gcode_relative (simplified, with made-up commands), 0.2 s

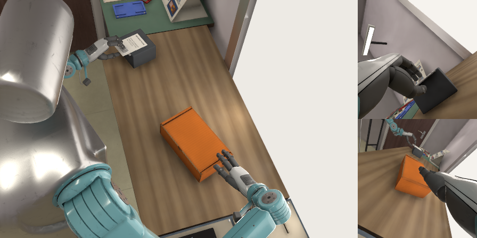R 435 -273 876, -8 22 -97, 37 91 17, 29, tips 55 104 74, 27 143 97, 4 153 102. L 450 402 878, 83 -1 -56, -56 0 -83, 24, tips 15 -28 124, 21 -66 125, 4 -66 125. Base. Camera 25 -459 1883, 36 40 -84, 80 -59 6

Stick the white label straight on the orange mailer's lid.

T1 G91 G1 X0.0 Y0.0 Z0.0 A0.0 B0.0 C0.0 S29.8
T2 G91 G1 X0.0 Y0.0 Z0.0 A0.0 B0.0 C0.0 S15.2
T2 M100 (thumb) 0.0 -2.1 0.0
T2 M100 (index) 0.0 3.3 0.0
T2 M100 (middle) 0.0 2.5 0.0
